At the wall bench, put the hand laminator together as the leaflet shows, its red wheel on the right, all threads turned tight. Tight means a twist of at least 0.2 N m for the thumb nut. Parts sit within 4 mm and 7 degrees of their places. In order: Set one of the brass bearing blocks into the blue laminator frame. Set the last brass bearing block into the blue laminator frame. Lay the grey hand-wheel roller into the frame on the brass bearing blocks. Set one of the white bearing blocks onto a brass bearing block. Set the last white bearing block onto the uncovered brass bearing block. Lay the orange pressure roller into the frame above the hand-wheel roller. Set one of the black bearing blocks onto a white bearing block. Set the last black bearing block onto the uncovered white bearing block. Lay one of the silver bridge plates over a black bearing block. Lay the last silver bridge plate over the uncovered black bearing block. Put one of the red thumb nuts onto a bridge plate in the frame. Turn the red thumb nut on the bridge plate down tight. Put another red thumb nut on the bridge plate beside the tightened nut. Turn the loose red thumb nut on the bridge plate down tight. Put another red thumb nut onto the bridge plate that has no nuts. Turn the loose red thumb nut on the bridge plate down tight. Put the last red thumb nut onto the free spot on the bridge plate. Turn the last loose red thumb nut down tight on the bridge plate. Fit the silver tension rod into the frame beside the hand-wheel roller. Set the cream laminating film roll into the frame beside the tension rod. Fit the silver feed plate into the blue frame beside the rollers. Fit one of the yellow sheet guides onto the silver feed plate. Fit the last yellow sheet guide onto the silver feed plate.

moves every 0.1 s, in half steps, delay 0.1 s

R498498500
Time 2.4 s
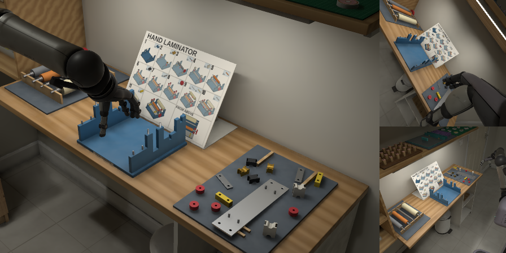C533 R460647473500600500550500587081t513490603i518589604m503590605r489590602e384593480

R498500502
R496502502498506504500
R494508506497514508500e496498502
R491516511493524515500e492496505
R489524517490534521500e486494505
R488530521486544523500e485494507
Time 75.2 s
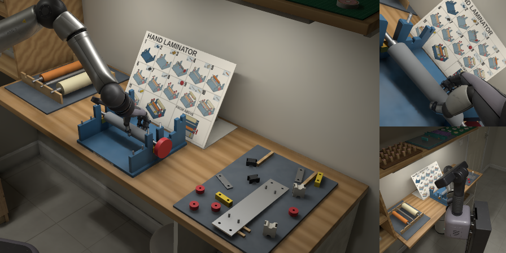C533 R459715569497600503565500576030t514518605i518560605m503561605r489561602e401621577

hold
hold
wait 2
R496498500t500515496i499491498m500496499r500498500
Rt499500500i500499500m500499500r500499500
Rt500499500i500502500m500502500r500502500
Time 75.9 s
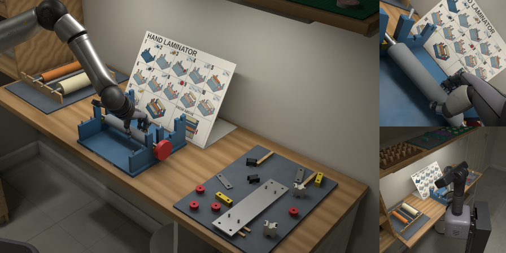C533 R459717569497600503565500576030t514518605i518560605m503561605r489561602e402622577

Rt500498500i500503500m500503500r500503500
Rt500497500i500504500m500504500r500504500
Rt500492500i500507500m500507500r500508500
hold
Rt499495500
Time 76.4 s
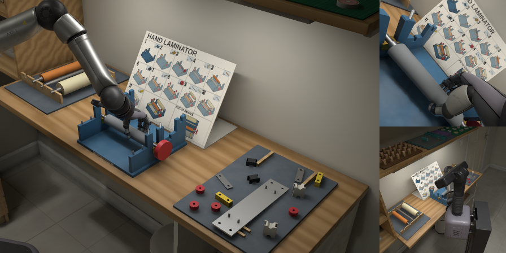C533 R459717569497600503565500576040t513513605i518566606m503566605r489565602e402622577

Rt499499500
hold
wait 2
R498480502
R498458502
R500424500
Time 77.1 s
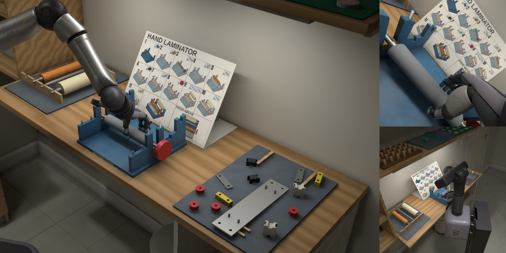C533 R459716569497600503565500576048t513509605i518570605m503570605r489570602e402622577

R504398496e471456520
R519384482498498498500e475460512
R536384467
R554398448496496496500
R567420437
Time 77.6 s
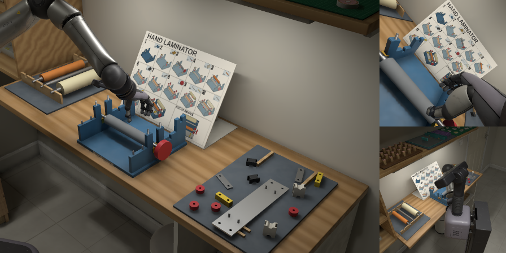C533 R462697566498600502564500576048t513509605i518570605m503570605r489570602e397615580

R562444441496496496500e528544472
R548462452e526544476
R528478472
hold
R504494496
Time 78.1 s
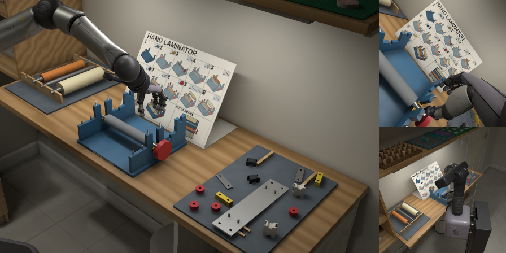C533 R472688556500600500563500578048t512509605i518570605m503570605r489570602e401620575

hold
hold
hold
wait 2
B499499500
B496496502
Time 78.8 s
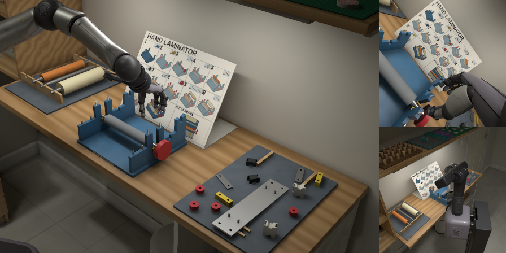C533 R473687556500600500563500578048t512509605i518570605m503570605r489570602e402621575

B491492505
B486487508
B482483510
B477478512
B473474514
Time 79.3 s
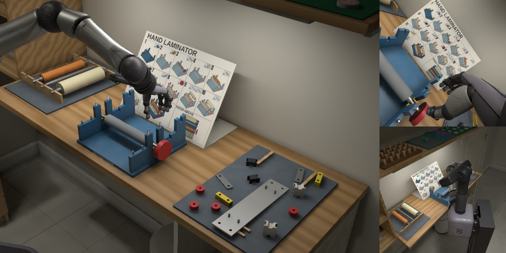C533 R477687553500600500561500579048t512509605i518570605m503570605r489570602e405621571

B469471516
B466467519
B462463521
B458460523
R500500500 B455458524
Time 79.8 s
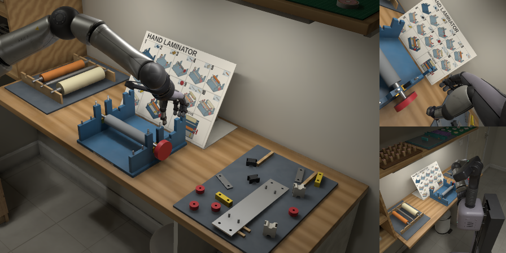C533 R491687545500600500556500583048t512509605i518570605m503570605r489570602e416621559

B453455525
B451452526
B449450528
B447448529
B445447530
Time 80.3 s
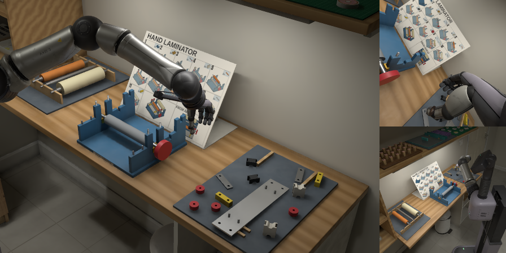C533 R511687534500600500548500588048t512509605i518570605m503570605r489570602e435621541

B445446530
B445446530
B445445530
B444446530
B445447530
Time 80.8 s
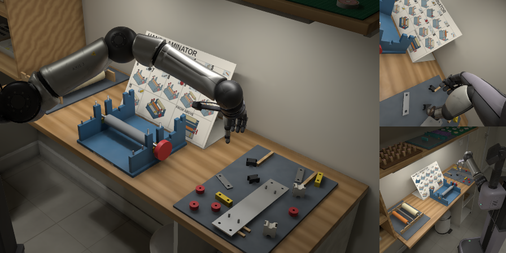C533 R535687524500600500538500593048t512509605i518570605m503570605r489570602e458621523

B446448530
B448449529
B450451527
B452453526
B454456525
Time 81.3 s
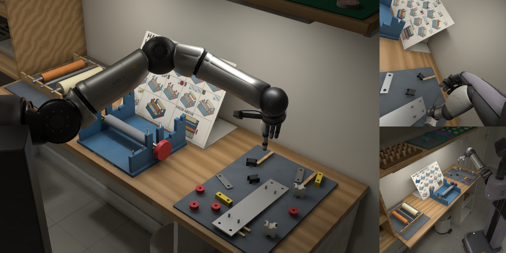C533 R558687517500600500528500596048t512509605i518570605m503570605r489570602e482621509

B457459523
B461462521
B464465520
B467469518
B471473515
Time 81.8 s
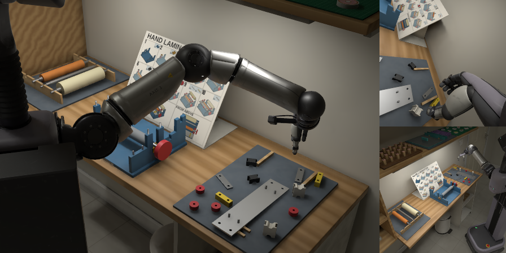C533 R577687513500600500521500598048t512509605i518570605m503570605r489570602e503621499

B476477513
B480481511
B485486508
B489490506
B494494503
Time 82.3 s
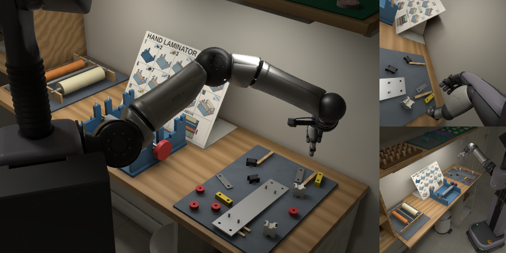C533 R586687512500600500517500599048t512509605i518570605m503570605r489570602e514621494

hold
hold
hold
R496514500t500504500i500495500m500495500r500495500
R494534500
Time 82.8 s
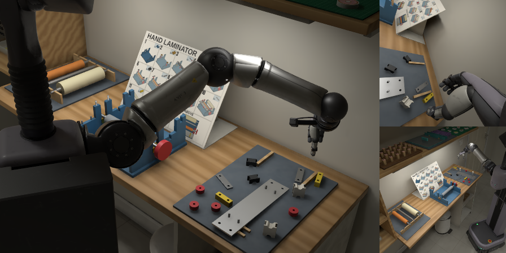C533 R587687512500600500516500599048t512509605i518570605m503570605r489570602e515621494

R492560499t500504500i500495500m500495500r500495500
R488580501t500504500i500496500m500496500r500496500
R486594501t500501500i500499500m500499500
R486596501t501511498i500493499m500497499
R488584499t500503500i500499500m500499500
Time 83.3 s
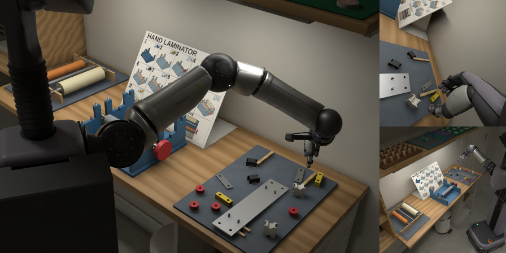C533 R585700512500600500516500599037t513514605i518563605m503563605r489563602e517625494

R490566499t500509498i500494499m500497499
R494540498t499497500i500502500m500500501
hold
hold
hold
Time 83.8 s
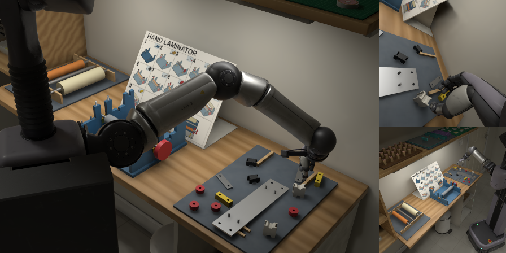C533 R584711512500600500516500599032t512518604i518561605m503562606r489563602e520630493

R496498500
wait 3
R496514502500494500500
R494532502500490500500
R494548500500488500500e521530482
R494556500
